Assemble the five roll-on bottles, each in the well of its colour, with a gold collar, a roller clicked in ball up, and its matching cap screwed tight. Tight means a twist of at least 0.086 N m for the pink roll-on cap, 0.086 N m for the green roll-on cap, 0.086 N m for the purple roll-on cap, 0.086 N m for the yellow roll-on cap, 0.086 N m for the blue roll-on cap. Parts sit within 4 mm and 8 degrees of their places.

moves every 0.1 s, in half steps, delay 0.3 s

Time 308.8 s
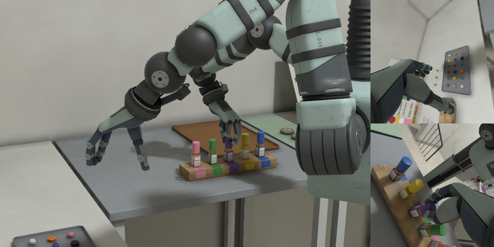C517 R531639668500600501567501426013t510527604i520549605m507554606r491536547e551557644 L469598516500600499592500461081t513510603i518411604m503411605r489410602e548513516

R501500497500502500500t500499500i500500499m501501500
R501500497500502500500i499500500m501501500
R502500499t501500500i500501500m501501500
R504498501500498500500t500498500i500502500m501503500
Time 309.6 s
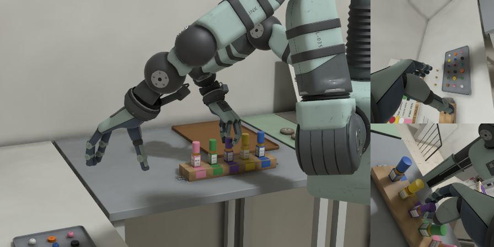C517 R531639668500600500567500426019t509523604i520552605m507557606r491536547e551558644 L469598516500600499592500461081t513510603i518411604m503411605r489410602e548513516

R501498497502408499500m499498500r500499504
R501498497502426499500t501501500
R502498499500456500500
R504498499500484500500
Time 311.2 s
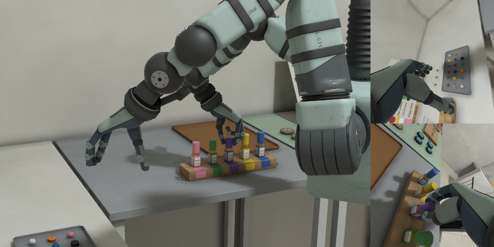C517 R531639669500600500600500499017t513524605i520552605m505553605r491534556e544549629 L469598516500600499592500461081t513510603i518411604m503411605r489410602e548513516

R502500499501528502500t503524491i498490496m499489495
R502498499501536502500i498489496m499489495
R504498499500538500500t504523491m500487494r500500498
R503498497500540500500t505526489i498488496m500485493r500500498
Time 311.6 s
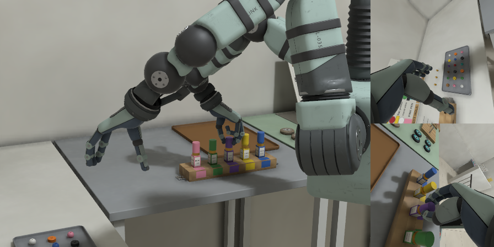C517 R531639669500600500600500492013t512526604i520551605m505552605r491534554e544550629 L469598515500600499592500461081t513510603i518411604m503411605r489410602e548513516

R501498496500540500500t507529486i498487495m499484492r500500498
R501500496500540500500t508531485r500500498
R501498496500540500500t510530486m499483492r500500498
R502498495500540500500r500501498
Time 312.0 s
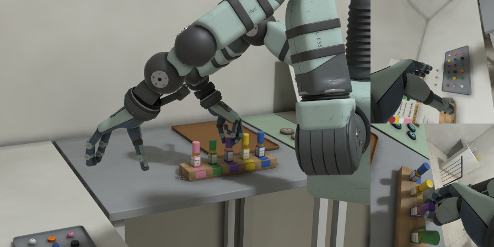C517 R531639669500600501593500465013t509526604i520550605m506553605r491534552e545553634 L469598516500600499592500461081t513510603i518411604m503411605r489410602e548513516

R502498495501538502500e515508526
R501498497501538502500t512527488m499484492r500501498
R501498497500538500500t513525489i496488495m498485492
R501498497500528500500t513524490i496489495m497486493r500501498
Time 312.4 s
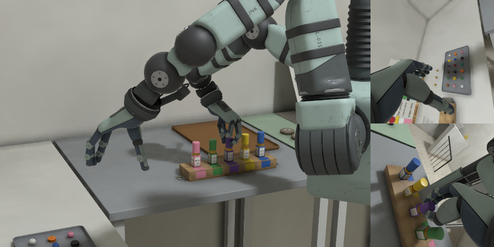C517 R531639668500600501580500440011t507528603i522550605m506552605r491534549e547556639 L469598516500600499592500461081t513510603i518411604m503411605r489410602e548513516

Rt514523491
Ri496490496m498487493r500501499
Rt515523491m499487494
Rt512520492i497490496m500489495
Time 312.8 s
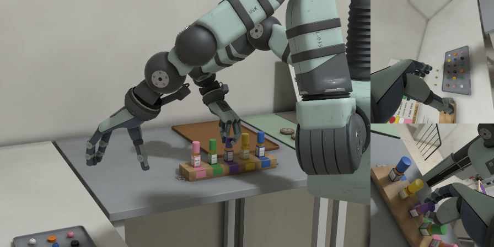C517 R531639668500600501564500423011t507527603i521550605m506552605r491535547e551558644 L469598516500600499592500461081t513510603i518411604m503411605r489410602e548513516

R501498497500502500500t505509498i499495499m500496499
R501498497500504500500t499500500i501500500m500501500
hold
Rt500499500i500500499m499501500
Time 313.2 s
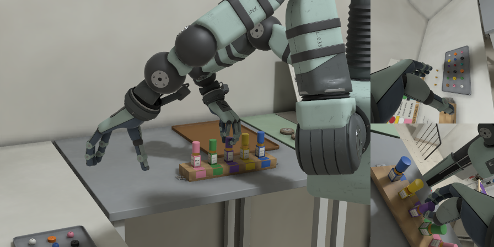C517 R531639668500600501565500424012t508527603i520551605m505551605r491536547e551558644 L469598516500600499592500461081t513510603i518411604m503411605r489410602e548513516

Ri500501500m500501500
R504496501t501498500i500502500m500502500
R504488501t502494500i500506500m500506500r500499502
R504476499t504494500i499507500m500505500r500498505
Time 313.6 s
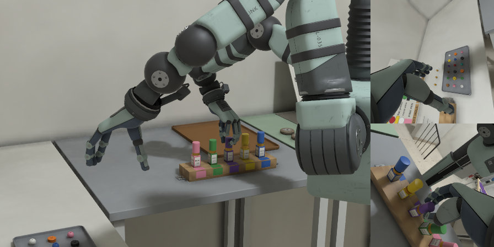C517 R531639668500600501563500423015t506525604i522552605m505553605r491536547e551558644 L469598516500600499592500461081t513510603i518411604m503411605r489410602e548513516

R503468497500498500500t504496500i499504500r500498507
R506468500500494500500t504499501
R513474502500486500500r500500504
R521480506500476500500
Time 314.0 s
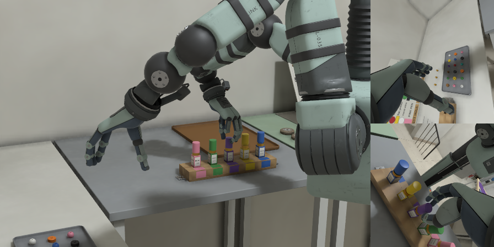C517 R531636669500600501563500423026t509520604i521558605m505558605r491534550e551557644 L469598516500600499592500461081t513510603i518411604m503411605r489410602e548513516

R527486510500468500500t501501500i499500500
R529490511500466500500r500500501
R531494511500464500500
R531498511500464500500
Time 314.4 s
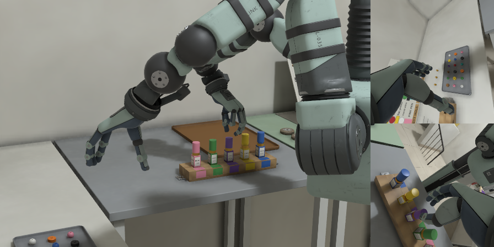C517 R534631670500600500573500431027t512519605i521558605m505559605r491534555e551552641 L469598516500600499592500461081t513510603i518411604m503411605r489410602e548513516

R529500509500468500500
R524502509500472500500
R517506507502480499500
R510508503502486499500
